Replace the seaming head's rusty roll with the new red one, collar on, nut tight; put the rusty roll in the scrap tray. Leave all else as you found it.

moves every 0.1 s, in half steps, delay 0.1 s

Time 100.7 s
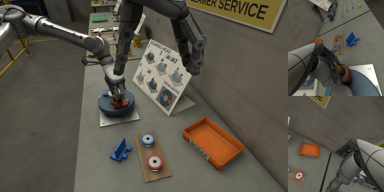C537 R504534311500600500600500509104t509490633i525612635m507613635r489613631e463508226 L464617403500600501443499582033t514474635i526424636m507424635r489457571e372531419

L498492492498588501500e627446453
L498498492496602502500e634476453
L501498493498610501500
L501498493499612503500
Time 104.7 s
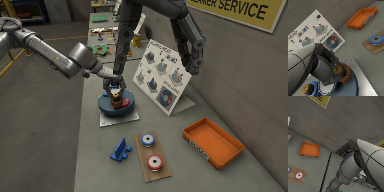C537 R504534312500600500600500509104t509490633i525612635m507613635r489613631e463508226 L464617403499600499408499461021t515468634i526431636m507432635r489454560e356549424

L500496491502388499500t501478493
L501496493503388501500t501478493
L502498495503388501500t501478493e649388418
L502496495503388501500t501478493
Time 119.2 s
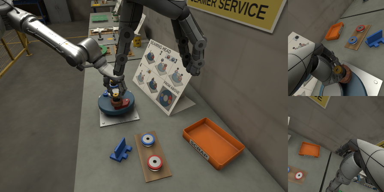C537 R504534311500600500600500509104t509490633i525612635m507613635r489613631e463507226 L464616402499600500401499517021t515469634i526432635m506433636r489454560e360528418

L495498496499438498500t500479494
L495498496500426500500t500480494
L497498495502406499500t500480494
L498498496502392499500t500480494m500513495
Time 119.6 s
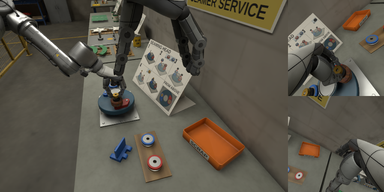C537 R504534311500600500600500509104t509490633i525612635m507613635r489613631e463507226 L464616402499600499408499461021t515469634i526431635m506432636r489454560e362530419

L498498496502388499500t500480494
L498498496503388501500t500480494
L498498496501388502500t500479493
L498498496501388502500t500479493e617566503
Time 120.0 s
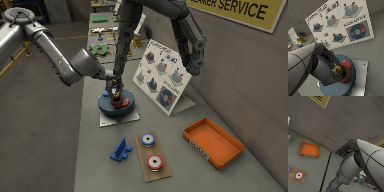C537 R504534311500600500600500509104t509490633i525612635m507613635r489613631e463507226 L464616402501600498466499406021t515470634i526432635m506433636r489454560e379545424

L498498496502388504500t500479493
L499496494505412504500t500478493
L497496495504456503500t500478493
L498496496501488502500t500478493
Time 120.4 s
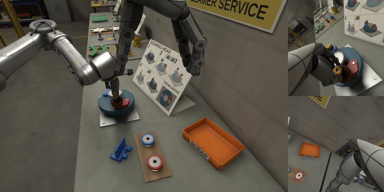C537 R504534311500600500600500509104t509490633i525612635m507613635r489613631e463507226 L464616402501600500526500403021t515470634i526432635m506433636r489454560e395552423

Lt499478493
Lt498485496i499506498m500509496
L498498496t499492498i499503499m500505498
Lt500499500i500501500m500501500
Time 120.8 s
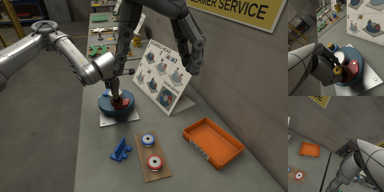C537 R504534311500600500600500509104t509490633i525612635m507613635r489613631e463507226 L464616402500600500526500403022t515470634i526432635m506432636r489454560e396552423

Lt500501500i499500500m499500500
Li500500499m500500499
L498498496500524500500t500501500i500499500m500500499
L499498498500568500500t500501500i500499500m500499500
L496498497499600498500t499505500i500496500m500495500r500500501
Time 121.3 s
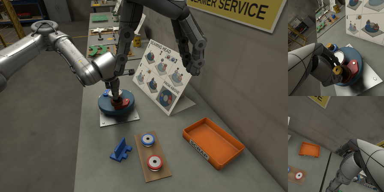C537 R504534311500600500600500509104t509490633i525612635m507613635r489613631e463507226 L464616402500600500520500402025t515472634i526430635m506431636r489454560e395552423

L496496497499612498500i500495500m501492500r500502505
L496496497501614497500m501494499r500501506
L496496497501614497500t500499499r500501506
L498496496499614498500t500498500m500501500r500501506
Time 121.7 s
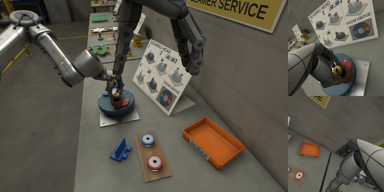C537 R503534311500600500600500509104t509490633i525612635m507613635r489613631e463508226 L464616402499600501437500423036t514476634i526425635m507423635r489455565e370537422

L498496496496614497500m500501500r500501505
L497496499496602497500
L496494502496580497500
L498494501498564496500
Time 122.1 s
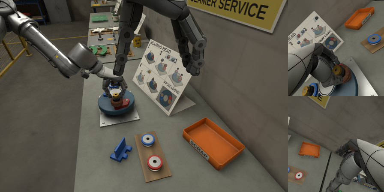C537 R504534311500600500600500509104t509490633i525612635m507613635r489613631e463508226 L464616402498600501401498489034t514474634i526425635m507424635r489456571e360528418

L500494500498560496500
L500496500499560498500
L499498498500562500500
L498496496500562500500
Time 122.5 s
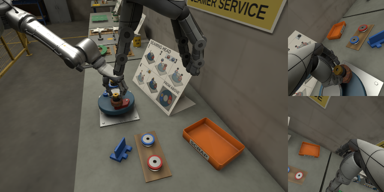C537 R504534311500600500600500509104t509490633i525612635m507613635r489613631e463508226 L464616403500600500406500534034t514474634i526425635m507424635r489456571e361529418

L497496495498568501500
L498496496499584503500
L500496496501602502500
L500498496501610502500
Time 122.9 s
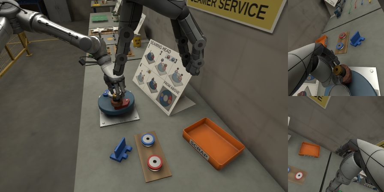C537 R504534311500600500600500509104t509490633i525612635m507613635r489613631e463508226 L464616402501600500439500579034t514474634i526425635m507424635r489456571e371537422

L498498496499612503500e598562513
L498498496500612504500
L498498496502614504500
L496500497504614503500
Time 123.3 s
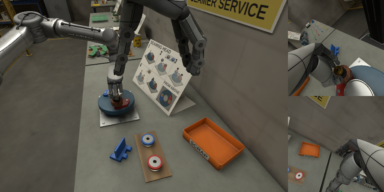C537 R504534311500600500600500509104t509490633i525612635m507613635r489613631e463507226 L464616402501600499506501600034t514474634i526425635m507424635r489456571e384545424

L497498499504612503500
L497498499504612503500e577534483
L498498501504602503500e561516483
L498498501504564503500
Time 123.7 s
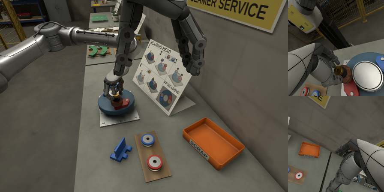C537 R504534311500600500600500509104t509490633i525612635m507613635r489613631e463507226 L464616402501600498584500555034t514474634i526425635m507424635r489456571e403554421

hold
L497498499
hold
L497498499503500501500
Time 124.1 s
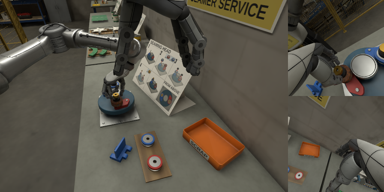C537 R504534311500600500600500509104t509490633i525612635m507613635r489613631e463507226 L464616402500600499592500539034t514474634i526425635m507424635r489456571e405554421

Lt500499500
Lt501496500i500504500m500504500
Lt501494500i500505500m500505500e505494497
Li500505500
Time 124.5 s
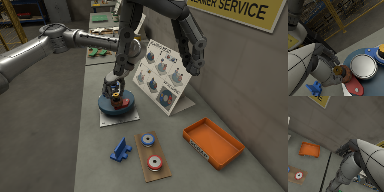C537 R504534311500600500600500509104t509490633i525612635m507613635r489613631e463507226 L464616402500600500592500539032t515473634i526425635m507425635r489456571e405555420

Lt500500499i500505500m500505500e507492496
Li500505500m500505500
Li499500500m500502500
Lt501490498i499503498m500502498r500500499
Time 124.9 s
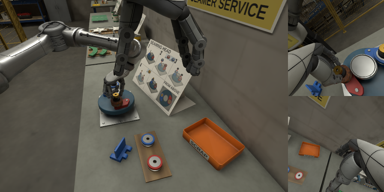C537 R504534311500600500600500509104t509490633i525612635m507613635r489613631e463508226 L464616402500600500592500539025t515472634i526431636m507431636r489456571e405552420

Lt502481496i499507498m500505497r500500497
L499496498500472500500t502476494i499510497m499509496
L496496497500426500500t502478494i498510497r500500497
L496496497500396500500t502479494i498511497m499510496r500500497
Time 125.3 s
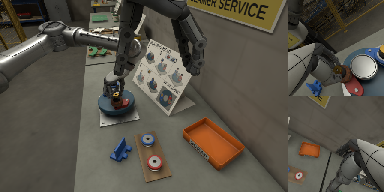C537 R504534311500600500600500509104t509490633i525612635m507613635r489613631e463508226 L464616402500600500589500546022t515469634i526431635m507430635r489456568e404552420

L496496497500388500500t502480494r500500497
L496496497499388498500t502480494r500499497
L496496497499388498500t501479494r500499497
L496496497499386498500t501479494r500499497
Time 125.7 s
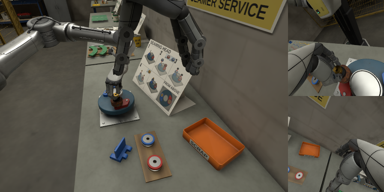C537 R504534311500600500600500509104t509490633i525612635m507613635r489613631e463507226 L464616402499600501530500595021t515469634i526431635m506431635r489456565e391548423

L496496497499386498500t501479494r500499497
L496496497499388498500t501479494
L497498499501390497500t501479494r500499498
L497498499501402497500t501479493
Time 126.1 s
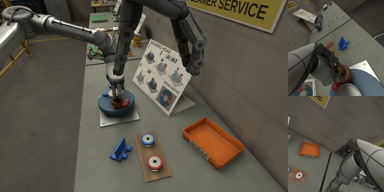C537 R504534311500600500600500509104t509490633i525612635m507613635r489613631e463508226 L464616402498600501441498581021t515468634i526431636m506431635r489454561e368535421

L497496499500420496500t501480493i498511496
L497498499500432496500t501480493
L499498498501438497500t501480493
L499496498501438497500t501481494
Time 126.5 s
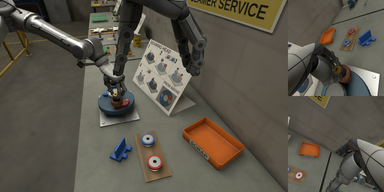C537 R504534311500600500600500509104t509490633i525612635m507613635r489613631e463508226 L464616402499600500409499540021t516468634i527431635m506431635r489454560e362530419

L498496496501438497500t500481494
L498498496501438497500t500480494
L498498496501432497500t500480494
L498498496501412497500t500480494
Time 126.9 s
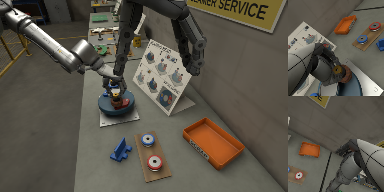C537 R504534311500600500600500509104t509490633i525612635m507613635r489613631e463508226 L464616402499600500401499489021t515468634i526431635m506431635r489454560e360528418

L499498498499394498500t500480494
L499496498500388500500t500480494
L499498498501388502500t500480494e597576528
L499498498501388502500t500479494
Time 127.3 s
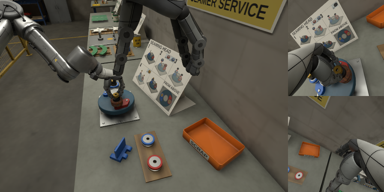C537 R504534311500600500600500509104t509490633i525612635m507613635r489613631e463508226 L464616402501600499436499423021t515469634i526431635m506431635r489454560e373540423

L499496498502388504500t500479493
L496498497502388504500t500478493m501508497
L498498496502404504500t500478493i498509497e595538490
L498496496502448504500t500478493
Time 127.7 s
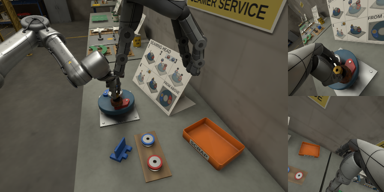C537 R504534311500600500600500509104t509490633i525612635m507613635r489613631e463508226 L464616402502600499512499401021t515470634i526432635m507432635r489454560e393550423

L498496496502484504500t500478493
Lt500478493
Lt500478493m499508497
Lt500487496i499506498m499505498
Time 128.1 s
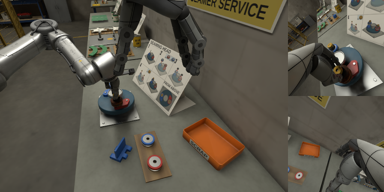C537 R504534311500600500600500509104t509490633i525612635m507613635r489613631e463508226 L464616402501600500526500403022t515470634i526432635m507432635r489454560e396551423

Lt500498500i500501500m500501500
L496498497498500501500t500501500i500499500m501500500
Lm501499500
L498498496500518500500t500500499i500499500
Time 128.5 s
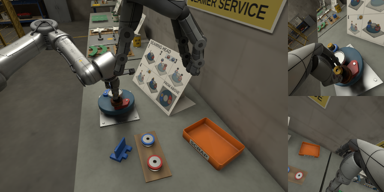C537 R504534311500600500600500509104t509490633i525612635m507613635r489613631e463508226 L464616402500600500526500404025t515472634i526430635m507430635r489454560e396551423

L498498496500560500500t500501500i500499500m500499500
L496498497500596500500t499504500i500496500m500496500
L496496497500610500500m500495499
L496496497499612498500
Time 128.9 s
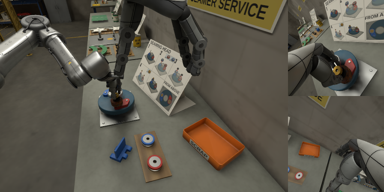C537 R504534311500600500600500509104t509490633i525612635m507613635r489613631e463508226 L464616402499600500468500405032t514475634i526427635m507427635r489454560e381545424

L496498497499614498500t500501500i500498500m500498500r500502505
L496498497499614498500t500499500
L496496497496614497500i499499500r500500507
L496496497496606497500i499499500m499500500r500501506
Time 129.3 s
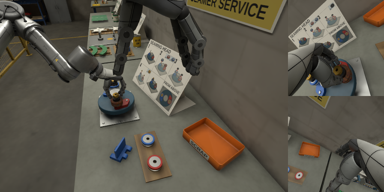C537 R504534311500600500600500509104t509490633i525612635m507613635r489613631e463508226 L464616402498600501408498461034t514475634i526425635m507424635r489455565e363532420

L497494499498586496500r500501505
L498494501498570496500r500501503
L498496501497562499500r500500502
L500496500499560498500r500500501
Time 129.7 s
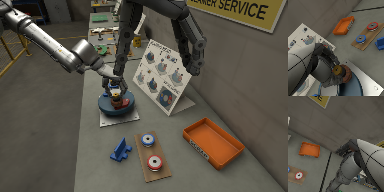C537 R504534311500600500600500509104t509490633i525612635m507613635r489613631e463508226 L464616402499600501401499511034t514474634i525425635m507424635r489456570e359528418

L499498498499562498500
L498496496500562500500
L499496494498568501500
L500496496499584503500
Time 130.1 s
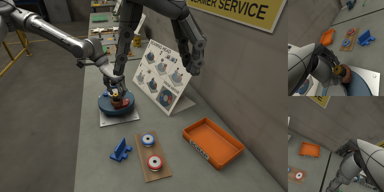C537 R504534311500600500600500509104t509490633i525612635m507613635r489613631e463508226 L464616403500600501415500553034t514474634i525424635m506424635r489456571e362530419

L500496496501600502500
L500496496500610500500
L498498496499612503500
L496498497500612504500e603556506
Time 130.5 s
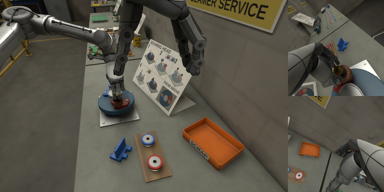C537 R504534311500600500600500509104t509490633i525612635m507613635r489613631e463508226 L464616402502600500484500599034t514474634i525424635m506424635r489456571e379542423

L497498499502612504500
L499498498504614503500
L497500499504614503500
L497500499504612503500e582532483
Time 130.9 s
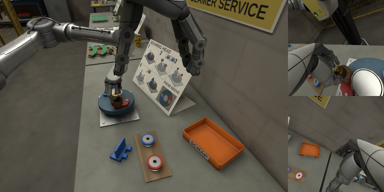C537 R504534311500600500600500509104t509490633i525612635m507613635r489613631e463507226 L464616402502600499562500578034t514474634i525424635m506424635r489456571e397551422

L497498499504604503500
L499496498504566503500e541506487
hold
L498498501505504502500
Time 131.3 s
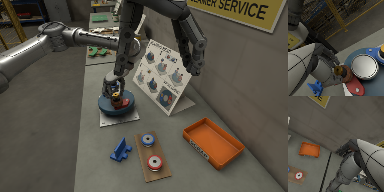C537 R504534311500600500600500509104t509490633i525612635m507613635r489613631e463507226 L464616402500600498592500539034t514474634i525424635m506424635r489456571e405553420

hold
hold
Lt500498500i500501500m500501500
Lt501495500i500504500m500504500
Lt501495500
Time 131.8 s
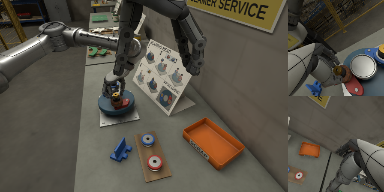C537 R504534311500600500600500509104t509490633i525612635m507613635r489613631e463507226 L464616402500600500592500539032t515473634i525425635m506425635r489456571e405553420

Lt501495500i500504500m500504500
L496498497t500500499i500504500m500504500
Li500504500m500504500
Lt500496499i500501500m500501500
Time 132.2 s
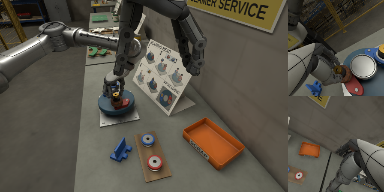C537 R504534311500600500600500509104t509490633i525612635m507613635r489613631e463507226 L464616402500600500592500539026t515471634i525430635m506430635r489456571e405553420

L499498498500494500500t501486497i499503499m500503498r500500498
L499498498500456500500t502478495i499506498m500506497r500500497
L496498497500414500500t502477493i499508497m500508496r500500497
L495496498499392498500t502479493i499510497m500508497r500500497
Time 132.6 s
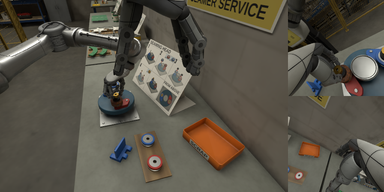C537 R504534311500600500600500509104t509490633i525612635m507613635r489613631e463507226 L464616402500600501582500558022t515469634i526430635m507430634r489456569e401552421

L495496498499388498500t502479493r500500497
L495496498499388498500t502479494r500500497
L496496497499390498500t502479494r500499497
L496496497499390498500t502479493r500499497
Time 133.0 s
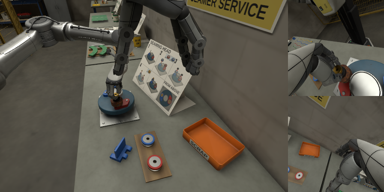C537 R504534311500600500600500509104t509490633i525612635m507613635r489613631e463507226 L464616402500600501523499597021t515468634i526431635m507431634r489456566e389547423

L496496497499388498500t502479493r500499497
L496496497499388498500t502479493r500499497
L496498497499392498500t502479493
L496498497499408498500t502479493r500499499
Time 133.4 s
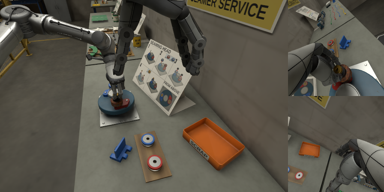C537 R504534311500600500600500509104t509490633i525612635m507613635r489613631e463507226 L464616403498600501437498578021t516468634i526430635m507431634r489455561e367534421

L496496497500424496500t502480494r500499499
L498498496501432497500t502480494e469480489
L498498496501436497500t502480494
L498496496501436497500t502480494
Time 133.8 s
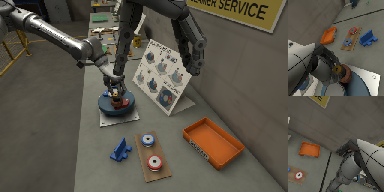C537 R504534311500600500600500509104t509490633i525612635m507613635r489613631e463507226 L464616403498600500405498532021t516468634i526430635m507431634r489454560e360529418

L497498495501438497500t502480494
L499498494499434498500t502480494
L500496496499416498500t502480494i498511497
L500494496501398497500t502480494
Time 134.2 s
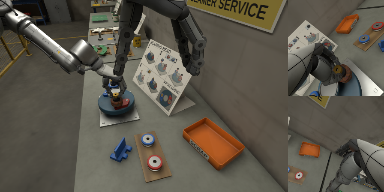C537 R504534311500600500600500509104t509490633i525612635m507613635r489613631e463508226 L464616402499600500400499491021t516468634i526430635m507431634r489454560e359528418

L501494497502390499500t502480494
L501494497502390499500t502480493
L501494497503390501500t502479494i498510497
L499494498501388502500t502479494
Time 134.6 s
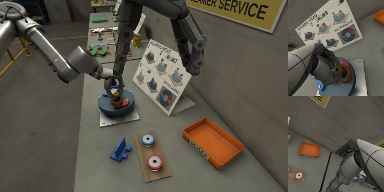C537 R504534311500600500600500509104t509490633i525612635m507613635r489613631e463507226 L464615402501600499436500423021t515468634i526431635m507431634r489454560e370538422

L499494498502390504500t502479494e618562500
L500494496502400504500t502478493m500507498
L500494496503440505500t502478493i498509497
L498496496502480504500t502478493
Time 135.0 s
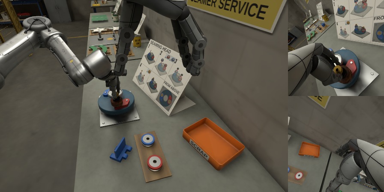C537 R504534311500600500600500509104t509490633i525612635m507613635r489613631e463508226 L464614402502600500515499401021t515469634i526431635m507431634r489454560e393551423

Lt502478493
Lt502479493
L497494499499500503500t502479493
L499486498t502479493
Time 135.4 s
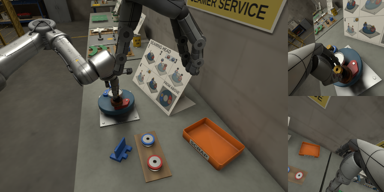C537 R504534311500600500600500509104t509490633i525612635m507613635r489613631e463508226 L464614402501600500519500402021t515468634i526430635m507431635r489454560e394551423

L499472498501504502500t502479493
L499452498500518500500t502479493
L501440493500530500500t502480494i498511497
L515442481500536500500t502480494
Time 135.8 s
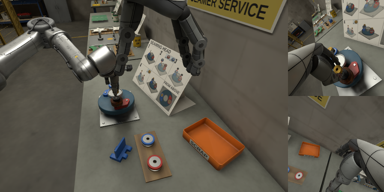C537 R504534311500600500600500509104t509490633i525612635m507613635r489613631e463508226 L464607402500600500510500401021t516468634i526430635m507431635r489454560e391547423

L532458467500538500500t502480494
L544498458500540500500t502480493
L550534457500538500500t502480493
L548550458500538500500t502480493
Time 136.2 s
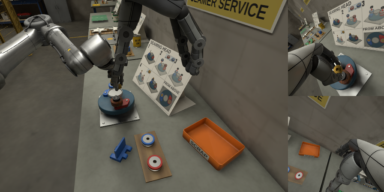C537 R504534311500600500600500509104t509490633i525612635m507613635r489613631e463508226 L470602397500600500486500401021t516468634i526430635m507431635r489454560e394547423

L544554458499538498500t502481494m500509496
L541554458499538498500t502481494i498512496
L540556460499538498500t502481494
L537562464499538498500t502481494
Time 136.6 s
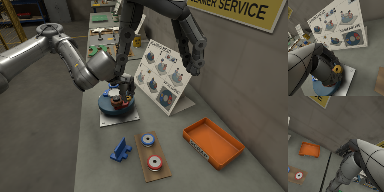C537 R504534311500600500600500509104t509490633i525612635m507613635r489613631e463508226 L481613388499600500459500409021t516467634i526430635m507430635r489454560e401556422

L531570470499538498500t502480494e514538497
Re503504505 L523576476499538498500t502480494e503534501
L512578484499538498500t502480494
L504572491498538496500t502480494i498511497
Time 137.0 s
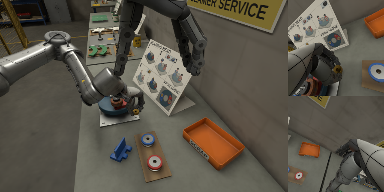C537 R504534311500600500600500509104t509490633i525612635m507613635r489613631e463507226 L488628382499600500435499424021t516468634i526430635m507431635r489454560e405563421

L498564496498538496500t502480494
L497558499499538498500t502480494
L497550499499534498500t502480494
L497536499499520498500t502480494
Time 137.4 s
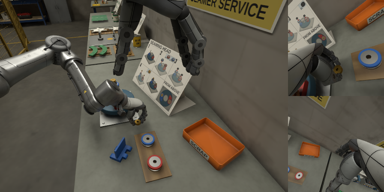C537 R504534311500600500600500509104t509490633i525612635m507613635r489613631e463508226 L489642381499600500416499446021t516468634i526430635m507431635r489454560e401569422

L495522498t502480494m499508497
L496510497t502480494
Lt502480494
L497498499t502483495i498510497m500506498
